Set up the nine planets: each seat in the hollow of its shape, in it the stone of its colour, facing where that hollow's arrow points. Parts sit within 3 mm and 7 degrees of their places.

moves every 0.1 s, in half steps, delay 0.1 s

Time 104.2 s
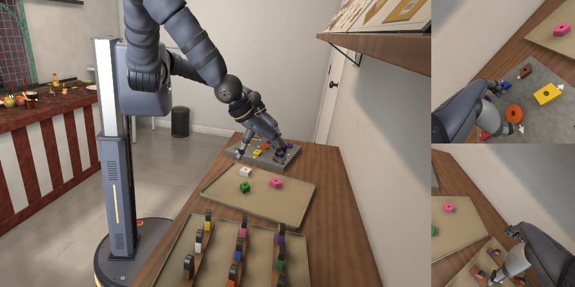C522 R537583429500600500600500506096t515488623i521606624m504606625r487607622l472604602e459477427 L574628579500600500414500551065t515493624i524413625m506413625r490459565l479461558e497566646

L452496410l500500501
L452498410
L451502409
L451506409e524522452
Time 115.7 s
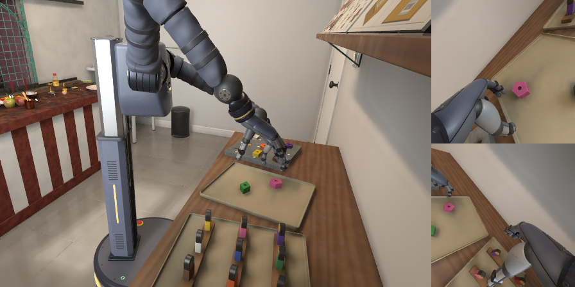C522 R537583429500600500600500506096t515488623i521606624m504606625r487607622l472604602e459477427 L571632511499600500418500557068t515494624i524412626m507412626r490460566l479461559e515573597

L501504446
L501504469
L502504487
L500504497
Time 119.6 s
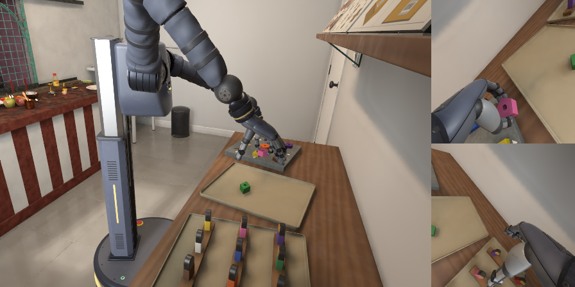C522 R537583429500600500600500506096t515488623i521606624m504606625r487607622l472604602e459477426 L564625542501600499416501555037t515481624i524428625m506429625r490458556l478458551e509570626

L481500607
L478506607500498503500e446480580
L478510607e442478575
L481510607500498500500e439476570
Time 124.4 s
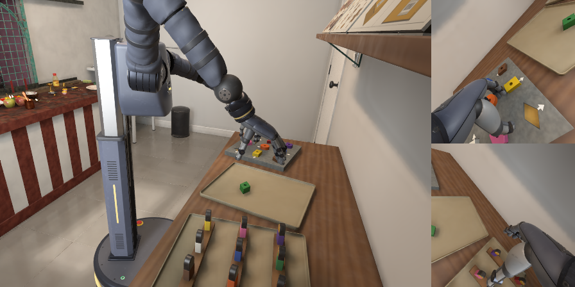C522 R537583429500600500600500506096t515488623i521606624m504606625r487607622l472604602e459477427 L551629578500600500417500556061t515491624i523416625m506416625r490460564l479461559e485564658

L486490396500510500500r500500502e553518446
L486492396500510500500e554516440
L486498396500508500500e549522433
L486508396500508500500
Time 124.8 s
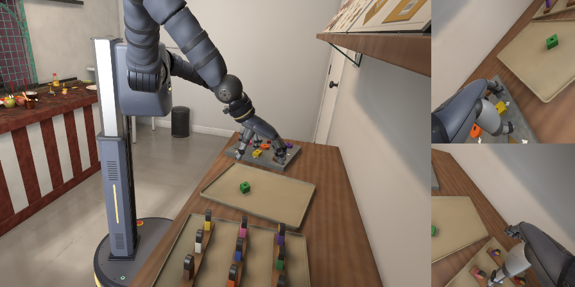C522 R537583429500600500600500506096t515488623i521606624m504606625r487607622l472604602e459477427 L548628552499600500422499562061t515491624i523416625m506416625r490460566l478461560e499570642

L485516398500508500500
L485518398499508499500
L485514398499508499500
L486508396500508500500e530514413
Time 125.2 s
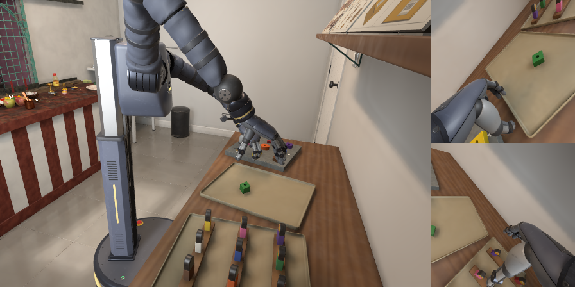C522 R537583429500600500600500506096t515488623i521606624m504606625r487607622l472604602e459477427 L545631529500600500426500567061t515491624i523416625m506416625r490460566l478461560e507577624

L486504396500508500500e529508411
L486502396499508499500e520508411
L485504398499508499500
L486504399500508500500
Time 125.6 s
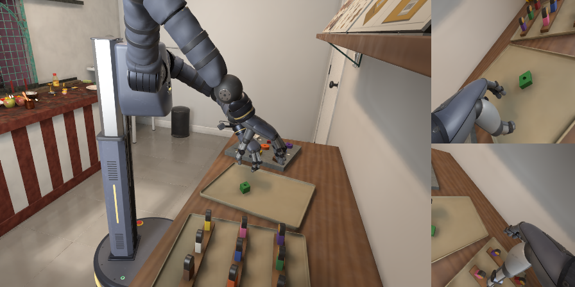C522 R537583429500600500600500506096t515488623i521606624m504606625r487607622l472604602e459477427 L542632509499600500429500571061t515491624i523416625m506416625r490460566l478461560e511578608

L488506409500508500500
L489506422499506499500
L491504447499504499500
L494504470
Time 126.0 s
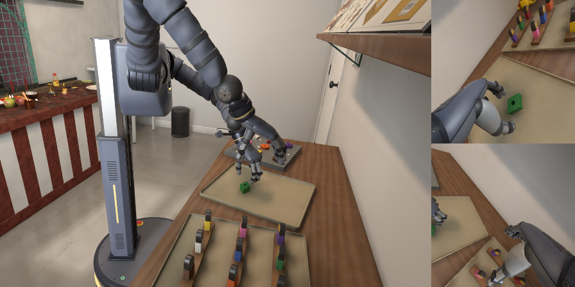C522 R537583429500600500600500506096t515488623i521606624m504606625r487607622l472604602e459477427 L539633489499600500433499575061t515491624i523416625m506416625r490460566l479461560e511580587

L499504487499502499500
L500504497
hold
hold
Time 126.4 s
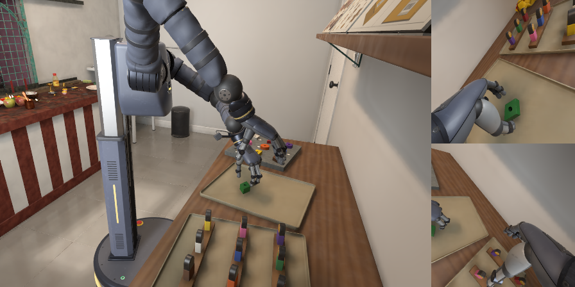C522 R537583429500600500600500506096t515488623i521606624m504606625r487607622l472604602e459477427 L539634487500600500434500575061t515491624i523416625m506416625r490460566l479461560e511580585

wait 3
L499506501500502500500t500495500i500505500m500505500
L499514501500504500500
L499520501500504500500t500495500i500505500m500505500e500500500
L500524500500504500500t500496500i500505500m500505500
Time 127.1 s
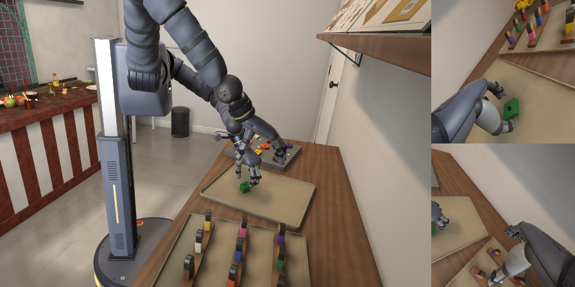C522 R537583429500600500600500506096t515488623i521606624m504606625r487607622l472604602e459477427 L539636487500600500436500576052t515487624i523420625m506420625r490460566l479461560e511581586

L500520500t500496500i500505500m500505500
L499518501t500496500i500505500m500505500
L499512501t500496500i500505500m500505500
L500508500t500496500i500505500m500505500
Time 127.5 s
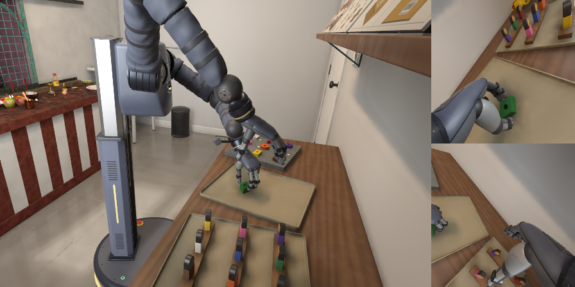C522 R537583429500600500600500506096t515488623i521606624m504606625r487607622l472604602e459477427 L539640487500600500437500577043t515484624i523425625m506425625r490460566l478461560e510582585

L500504500t500496500i500505500m500505500
Lt500496500i500505500m500505500
Lt500495500i500506500m500505500
Lt500499500i500501500m500501500
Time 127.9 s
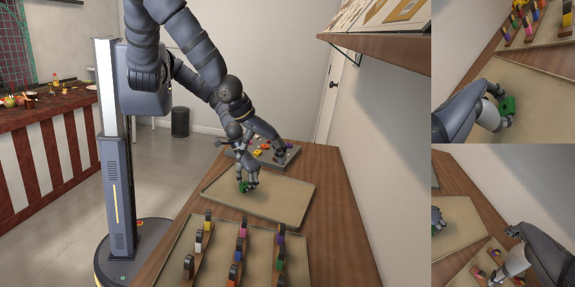C522 R537583429500600500600500506096t515488623i521606624m504606625r487607622l472604602e459477427 L539642487500600500437500577033t515479625i523431626m506431626r490460566l478461560e510582585

Lt501487497i499506498m500506497r500500499l500500499
Lt502474492i499512496m500511495r500500497l501500497
L500498500t503466488i498516495m499516493
L500488500i498516495r500500497l501499497
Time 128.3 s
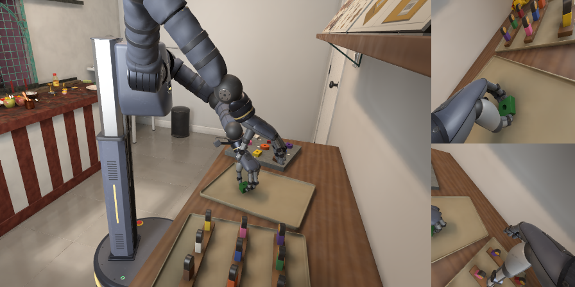C522 R537583429500600500600500506096t515488623i521606624m504606625r487607622l472604602e459477427 L539642487500600500437500577029t515477624i524432625m506432625r490460563l479461557e510582585

L500476500500502500500t503467488i498518494m499517493r500500497l501499497
L501466504500500500500
L501458513501494501500r500500497l500500498
L501464535501484501500
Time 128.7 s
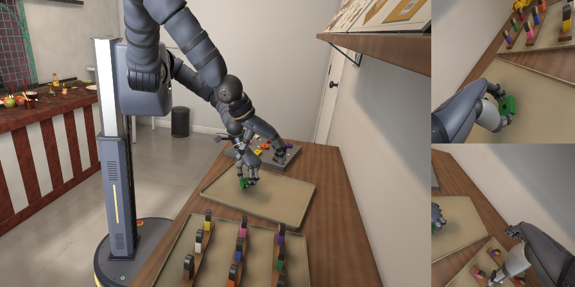C522 R537583429500600500600500506096t515488623i521606624m504606625r487607622l472604602e459477427 L539635488500600500435500576029t515477624i524433625m506433625r490460560l479460554e511580587

L502478559500476500500r500499497l500500498
L500488583500466500500e497508566
L501488599500458500500e491508575
L504488608500454500500r500499499l500499499e484510576
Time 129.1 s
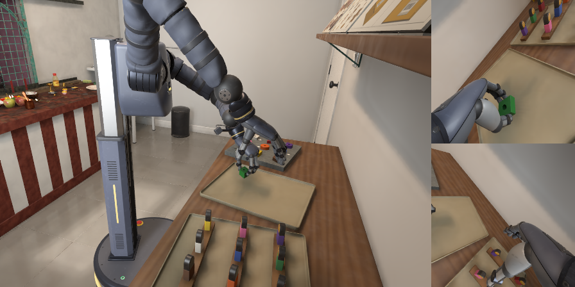C522 R537583429500600500600500506096t515488623i521606624m504606625r487607622l472604602e459477427 L539631503500600500421500562029t515477624i524433625m506433625r490459558l479460553e511581596

L502490609501452501500e482508573
L502492609501454501500
L502492609503454500500r499499499l500499499
L501496610503452500500
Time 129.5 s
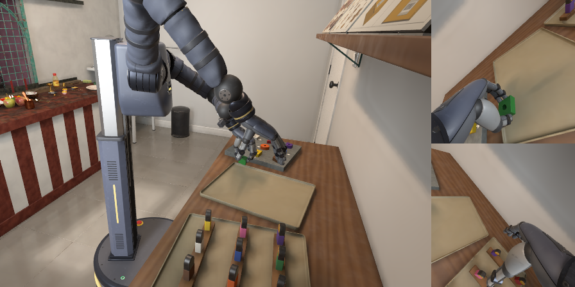C522 R537583429500600500600500506096t515488623i521606624m504606625r487607622l472604602e459477427 L540629527500600500405500530029t515477624i524433625m506433625r490459557l478459552e507583613

L502498609501452501500e470502562
L503498610501454501500e470498562
L503496610503454500500e468498559
L502500609503454500500e465498556
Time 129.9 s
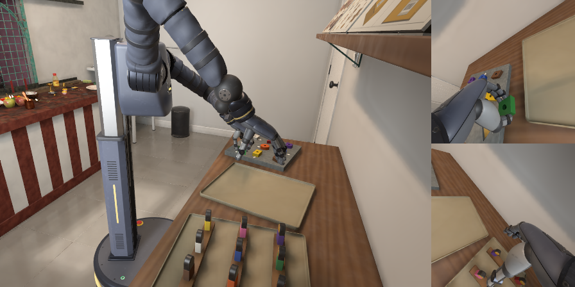C522 R537583429500600500600500506096t515488623i521606624m504606625r487607622l472604602e459477427 L540628554500600500401500490029t515477624i524433625m506433625r490458556l478458551e498584631

L501504605500454500500e465494553
L501512591500460500500
L501520571501470501500
L502522545501480501500
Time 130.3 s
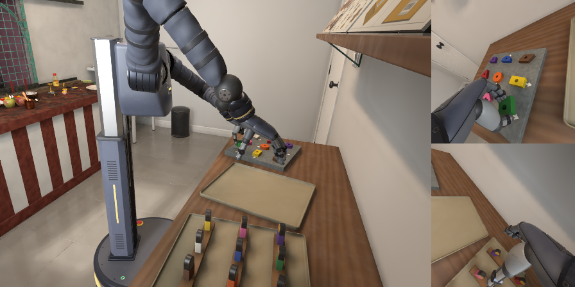C522 R537583429500600500600500506096t515488623i521606624m504606625r487607622l472604602e459477427 L541630574500600500408500461029t515477624i524433625m506433625r490458556l478458551e490583641

L501522521
L500516508501496499500
L499510501
L499506499
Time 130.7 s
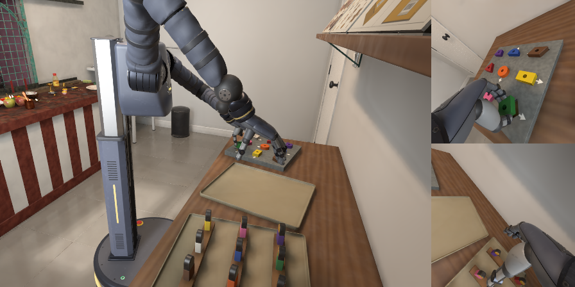C522 R537583429500600500600500506096t515488623i521606624m504606625r487607622l472604602e459477427 L541634577500600500410500457029t515477624i524433625m506433625r490458556l478458551e488584642

hold
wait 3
L501502501
L501508501
L500510500
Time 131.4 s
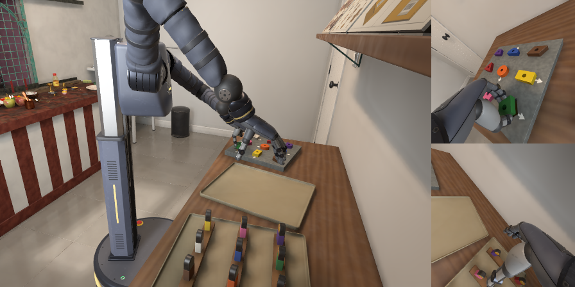C522 R537583429500600500600500506096t515488623i521606624m504606625r487607622l472604602e459477427 L541635577500600500410500457029t515477624i524433625m506433625r490458556l478458551e488585642

L500510500
L500508500
L500508500
L500508500
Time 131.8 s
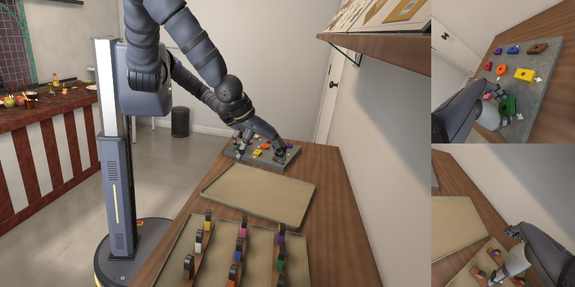C522 R537583429500600500600500506096t515488623i521606624m504606625r487607622l472604602e459477427 L541637577500600500410500457029t515477624i524433625m506433625r490458556l478458551e488586641

L500508500
L500508500
L500506500
hold
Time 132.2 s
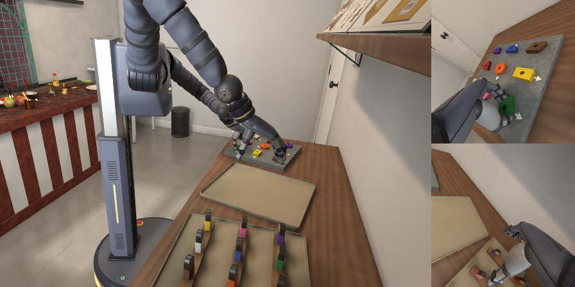C522 R537583429500600500600500506096t515488623i521606624m504606625r487607622l472604602e459477427 L541639577500600500410500457029t515477624i524433625m506433625r490458556l478458551e487586641

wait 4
Lt502482496i499509498m500508498
Lt500501500i500501500m500501500
L499498501t500502500i500499500m500499500
L499496501t500502500i500497500m500497500
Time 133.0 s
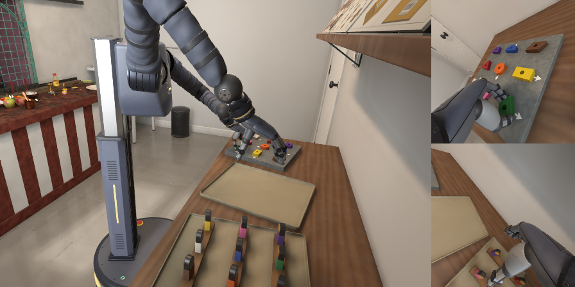C522 R537583429500600500600500506096t515488623i521606624m504606625r487607622l472604602e459477427 L541639577500600500410500457032t515479625i524432625m506432625r490458556l478458551e487586641

L500486500t500502500i500496500m500496500
L500474500t500506500i500492500m500492500r500501502l500501501e511486503
L500454500t500508500i500491500m500491500r501503503l500501503
L500432500t500505500r500501506l500501503
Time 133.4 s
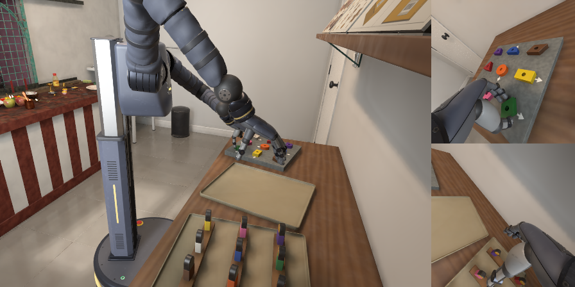C522 R537583429500600500600500506096t515488623i521606624m504606625r487607622l472604602e459477427 L541635577500600500410500457043t515483624i524425626m506425625r490459557l478459552e488585642

L500422500l501501506
L501418501r500501503
L498416507r500500502l501501504e520466506
L494418517r500500502e514462514
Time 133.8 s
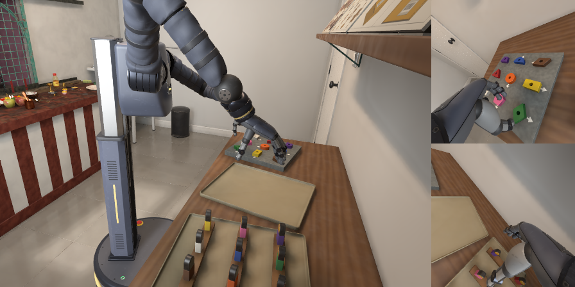C522 R537583429500600500600500506096t515488623i521606624m504606625r487607622l472604602e459477427 L541615578500600500410500457051t515487624i524421625m506420625r490461563l479460558e493578643

L489420535r500500502e499460528
L483422552r500500502l500500501e484458544
L477426566r500500502e468452556
L476436576
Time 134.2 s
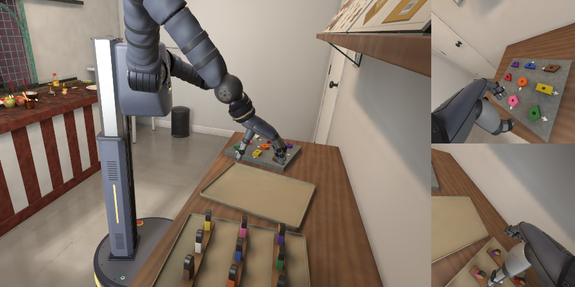C522 R537583429500600500600500506096t515488623i521606624m504606625r487607622l472604602e459477427 L538600586500600500410500457051t515487624i524421625m506420625r490460565l479461559e492571649

L474448583
L473458587
L470474593
L470490593
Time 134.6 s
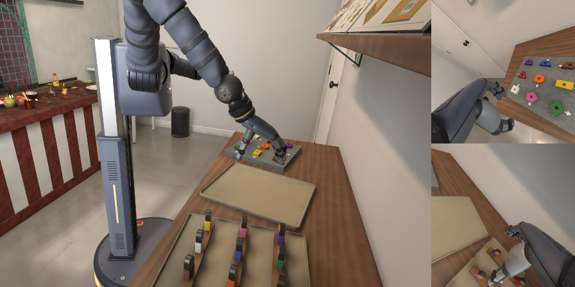C522 R537583429500600500600500506096t515488623i521606624m504606625r487607622l472604602e459477426 L531589608500600500410500457051t515487624i524421625m506420625r490460566l479461560e471558667

L471498583
L475500569
L485500545
L494498525
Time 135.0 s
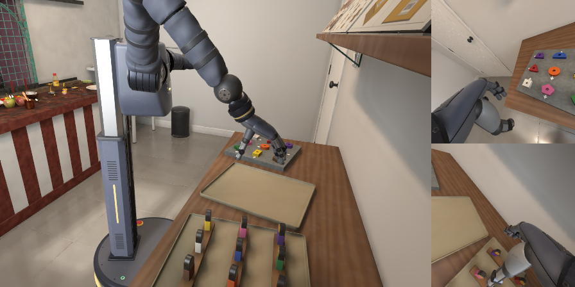C522 R537583429500600500600500506096t515488623i521606624m504606625r487607622l472604602e459477427 L526588623500600500410500457051t515487624i524421625m506420625r490460566l479461560e452547674

L498500510
hold
hold
L499500501
hold
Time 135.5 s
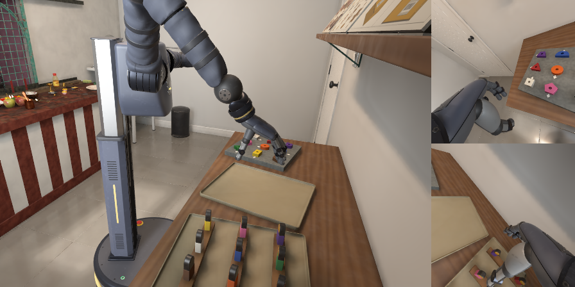C522 R537583429500600500600500506096t515488623i521606624m504606625r487607622l472604602e459477427 L526588624500600500410500457051t515487624i524421625m506420625r490460566l479461560e450546675

L500500500
hold
R507496502500498497500
R513492502500496492500
R517488503499496487500
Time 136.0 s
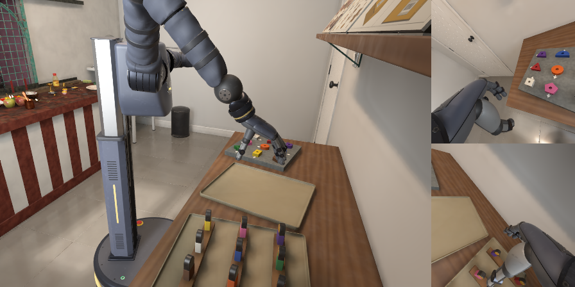C522 R538583429501600500600499506096t515488623i521606624m504606625r487607622l472604602e459477426 L526588624500600500410500457051t515487624i524421625m506420625r490460566l479461560e450546675

R523484503499496484500
R530480505498494480500
R535474505496494476500
R538470502495494474500e481524474
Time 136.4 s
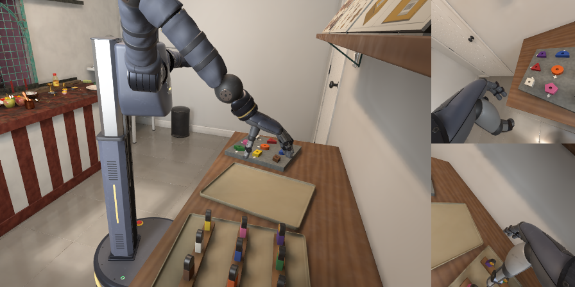C522 R545579430515599499598485511096t515488623i521606624m504606625r487607622l472604602e456481422 L526588624500600500410500457051t515487624i524421625m506420625r490460566l479461560e450546675

R540466498493496473500e478532468
R540460495491498470500e478532468
R540458492488500470500e481536469
R538456488486502471500e479540467
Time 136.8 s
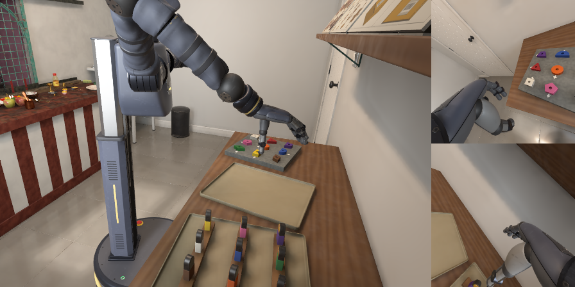C522 R553571430533594495594468514096t515488623i521606624m504606625r487607622l472604602e452486417 L526588624500600500410500457051t515487624i524421625m506420625r490460566l479461560e450546675

R537454484485504473500e481546469
R533454479484508474500e482550467
R527458476482510478500e485552467
R522462476480512485500e489554469
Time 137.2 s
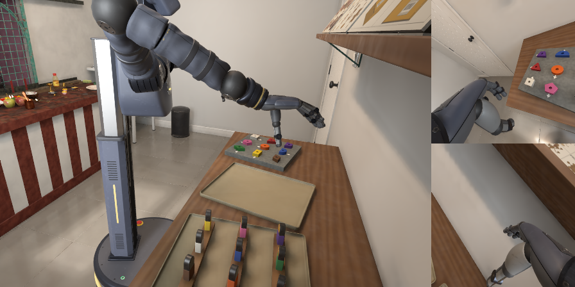C522 R563560425553583481585450516096t515488623i521606624m504606625r487607622l472604602e448498409 L526588624500600500410500457051t515487624i524421625m506420625r490460566l479461560e450546675

R516468476480512491500e492558472
R510474479482512495500e495560474
R505482482482512501500e499562476
R502488487481508507500e505560479
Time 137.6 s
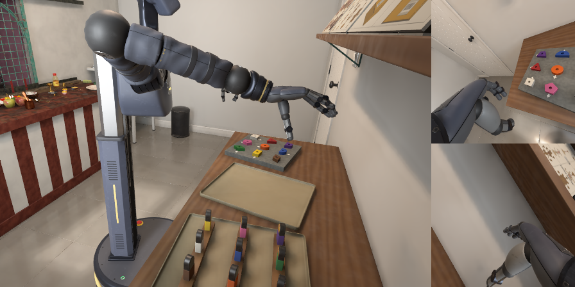C522 R566554420555577467583447515096t515488623i521606624m504606625r487607622l472604602e447507404 L526588624500600500410500457051t515487624i524421625m506420625r490460566l479461560e450546675

R499494496483504514500e509562480
R497504506485500520500e520570483
R504516518494496523500e533582485
R512532524505498520500e543594490
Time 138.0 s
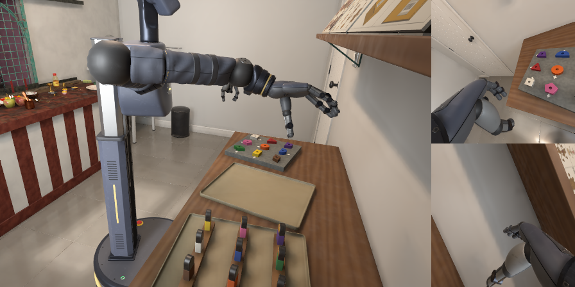C522 R565553419545578456589459518096t515488623i521606624m504606625r487607622l472604602e451526399 L526588624500600500410500457051t515487624i524421625m506420625r490460566l479461560e450546675

R511546520515502519500e544600497
R503552511519504517500e532602505
R493552504521502519500e524598510
R482558498521502522500e515596516
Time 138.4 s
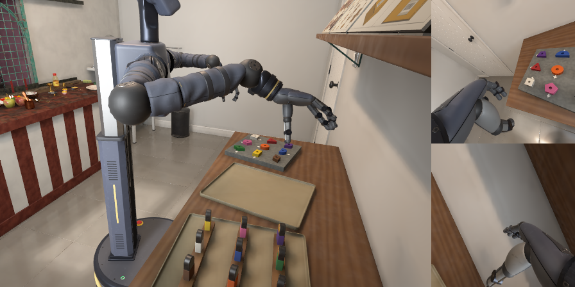C522 R566564423532588466595470514096t515488623i521606624m504606625r487607622l472604602e459549400 L526588624500600500410500457051t515487624i524421625m506420625r490460566l479461560e450546675

R475558494522504520500e504588518
R472560491522504520500e498582521
R468556489519502520500e494574523
R465554489518500519500e490566524
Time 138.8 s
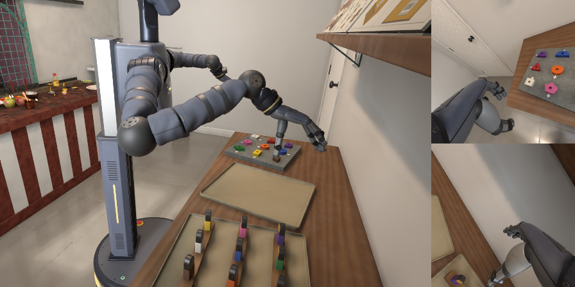C522 R561575423519596479598482508096t515488623i521606624m504606625r487607622l472604602e459563403 L526588624500600500410500457051t515487624i524421625m506420625r490460566l479461560e450546675

R463550488517502517500e485558522
R465544489517502514500e487548521
R468538492514500512500e485540520
R472532494511500512500e487530515
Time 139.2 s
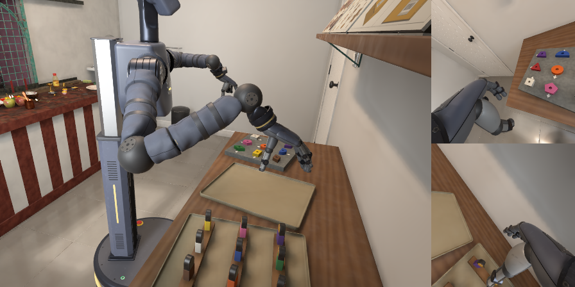C522 R552588421506600494600495506096t515488623i521606624m504606625r487607622l472604602e455579409 L526588624500600500410500457051t515487624i524421625m506420625r490460566l479461560e450546675

R477526494508500509500e491520511
R485518495506500506500e494516508
R493508498
R497502500
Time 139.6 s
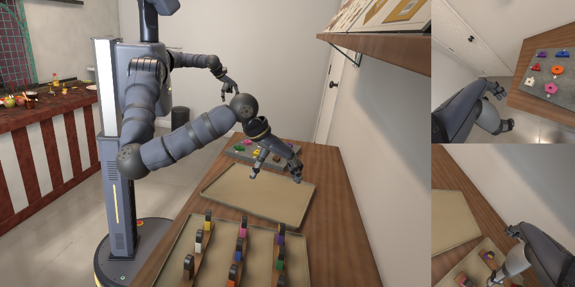C522 R547593420501600500600499506096t515488623i521606624m504606625r487607622l472604602e454582411 L526588624500600500410500457051t515487624i524421625m506420625r490460566l479461560e450546675

hold
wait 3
Ri501500500r500489501l500498501
Ri502500500m501500500r500458494l502476507
Ri502500500m502500500r502437467l506446496
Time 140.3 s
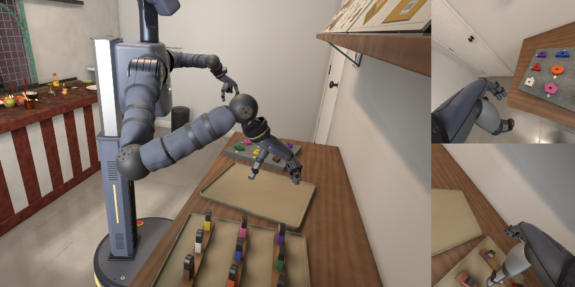C522 R547593420500600500600500506096t515488623i522606624m504606625r487600622l472602603e454583411 L526588624500600500410500457051t515487624i524421625m506420625r490460566l479461560e450546675

Rm502500500r503449447l507439468
Rr502476456l504462454
Rl502489463
Rr500500496l500500484
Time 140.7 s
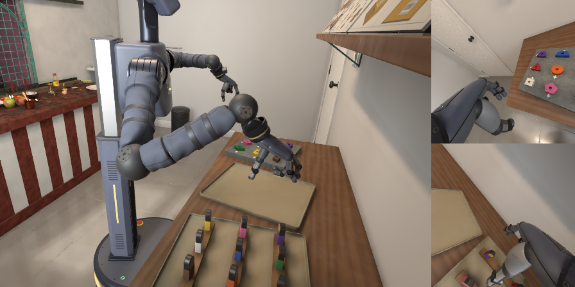C522 R547593420500600500600500506096t515488623i523606624m506606625r490540574l478538577e454583411 L526588624500600500410500457051t515487624i524421625m506420625r490460566l479461560e450546675

Rt500501500i501498501m500499500r500501495l501500495
R500500494499502501500t500509501i501488501m500491500r500501496l500500498
R503500483496506501500t500511501i500486501m500488500
R505500465492510500500t500514501i500488500m500488500
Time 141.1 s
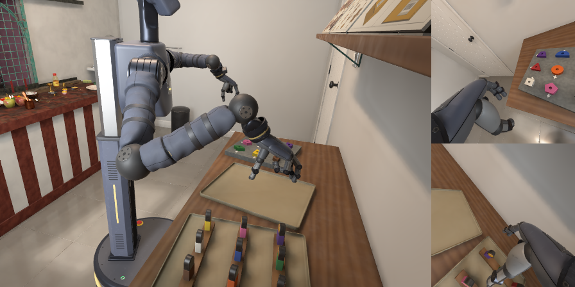C522 R547593419500600499600500505096t515490624i524602626m506604625r490540567l479539560e454582411 L526588624500600500410500457051t515487624i524421625m506420625r490460566l479461560e450546675

R508502445484516498500t500512500i500490499m500488500
R511510428479522501500t500512500i500489500m500488500
R514522417477524502500t500513500i500488500m500488500
R514540417477524502500t500513500i500489500m500488500
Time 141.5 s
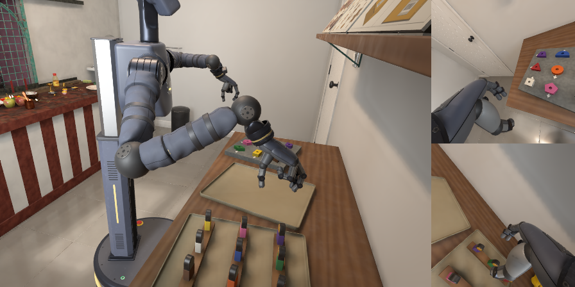C522 R549594405498599486600501491061t515508624i524583625m506585625r490540566l478539560e454579409 L526588624500600500410500457051t515487624i524421625m506420625r490460566l479461560e450546675

R511558425477522502500i500495500m500494500
R510570444483516502500t500502500i500496500m500495500
R506574463489510503500t500498500i500499500m500499500
R503570483493506501500t500504499i500496499m500496499r500500499l501500499
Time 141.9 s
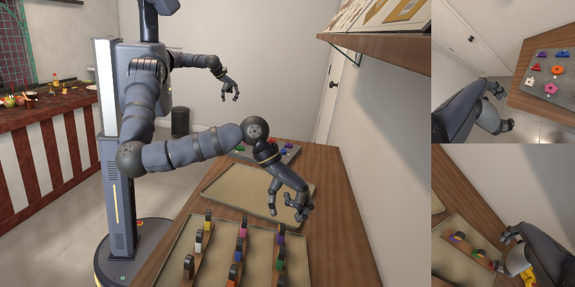C522 R551607390493596474597501477043t515518624i524575625m506576625r490540566l478539560e454581411 L526588624500600500410500457051t515487624i524421625m506420625r490460566l479461560e450546675

R500564494t500502500i500499500m500498500r501500500l501500500
R500548500t500506499i500497499m500497499r500500499l500500499
R500528500t500499500i500501500m501500500r500500501l500500501
R500512500t500499500r499500500
